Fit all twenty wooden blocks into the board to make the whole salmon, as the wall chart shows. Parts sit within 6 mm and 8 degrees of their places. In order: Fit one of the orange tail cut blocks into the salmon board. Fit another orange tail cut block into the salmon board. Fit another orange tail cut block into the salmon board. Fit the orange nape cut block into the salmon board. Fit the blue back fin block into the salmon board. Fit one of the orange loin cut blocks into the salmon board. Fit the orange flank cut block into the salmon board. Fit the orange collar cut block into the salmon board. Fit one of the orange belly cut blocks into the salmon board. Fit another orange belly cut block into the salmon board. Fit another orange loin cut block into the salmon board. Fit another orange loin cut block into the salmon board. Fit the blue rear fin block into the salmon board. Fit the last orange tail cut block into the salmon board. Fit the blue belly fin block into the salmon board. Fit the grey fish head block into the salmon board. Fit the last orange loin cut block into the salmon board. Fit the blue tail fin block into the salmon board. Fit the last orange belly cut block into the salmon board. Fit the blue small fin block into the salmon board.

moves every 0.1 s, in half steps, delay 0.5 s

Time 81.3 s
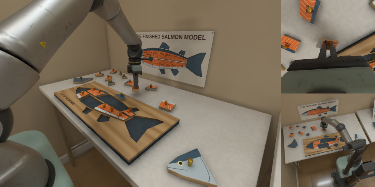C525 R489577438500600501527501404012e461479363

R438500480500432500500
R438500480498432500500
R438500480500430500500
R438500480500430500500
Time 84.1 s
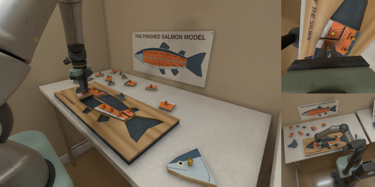C525 R423577417500600500533500594012e452463352

R500508500
R500510500
R500512500
R500512500
R500510500
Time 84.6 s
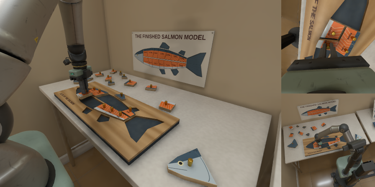C525 R423578417500600500532500595012e452464352

R500508500
R500508500
R500508502
R498506502
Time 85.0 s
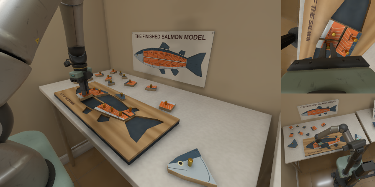C525 R423580417500600500532500595012e452465353

R498504502
hold
hold
R500502500500500500512
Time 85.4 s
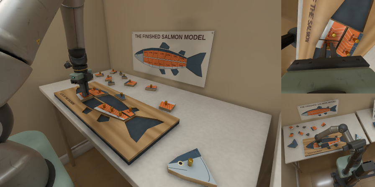C525 R423582417500600500532500595012e452466354

hold
hold
hold
R500498500
R500490500
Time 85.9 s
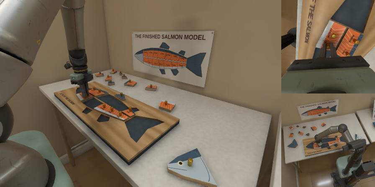C525 R423583418500600500532500595012e452466355

R500480500
R508466499500504500500
R521456497500512500508
R552466491500530500500
R581484487500548500500
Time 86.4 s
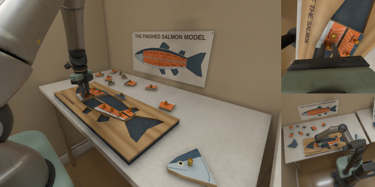C525 R423583418500600500532500595024e452466355

R603496482500560500500
R614500479500566500500
R620500478500570500500
R620500478500570500500
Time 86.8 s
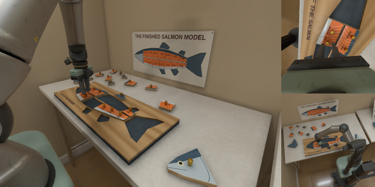C525 R425576417500600500536500593028e453463351

R620500478500570500500
R620500480500570500500
R620500478500570500500
R620500478500570500500
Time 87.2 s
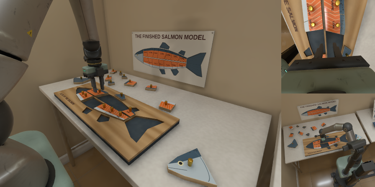C525 R446574413500600500572500570032e457459344

R620500478500568498500
R620500480500568498500e537516495
R618500480500570500500
R618500478500568500500
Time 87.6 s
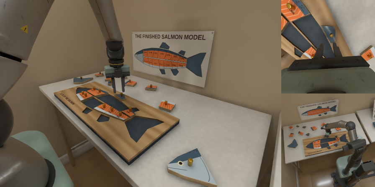C525 R473574409500600500597500523032e464458339

R608500480500562500500
R593502482500554500500
R562504488500536498500
R531504494500518498500
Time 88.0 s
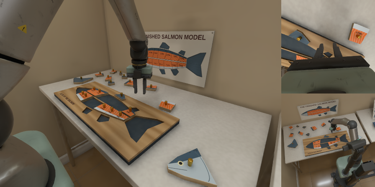C525 R499574404500600500595500470032e471460337

R510502499500508500500
R504502501
hold
hold
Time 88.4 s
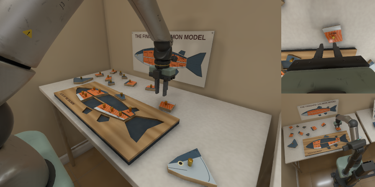C525 R523574399500600500571500429032e479465338

R500514500
R500528500
R500540500
R500544500
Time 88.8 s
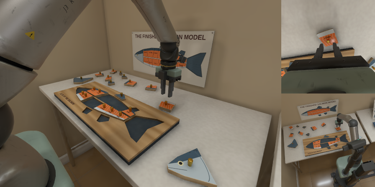C525 R527575398500600500564500423032e480467339

R500536500
R500526500
R500516500
R500510500
